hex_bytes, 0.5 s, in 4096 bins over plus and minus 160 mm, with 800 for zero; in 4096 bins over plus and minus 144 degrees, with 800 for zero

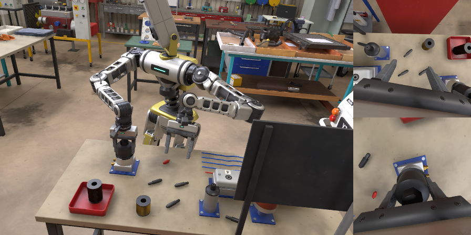R -184 721 962, 1 100 0, -100 1 7, 68. L 49 612 818, -13 90 -42, -96 0 29, 78. Base. Camera 822, 4 49 87, 100 -7 0

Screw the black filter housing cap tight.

7F88048087FF7FEB917828008008008008008004A2800800800
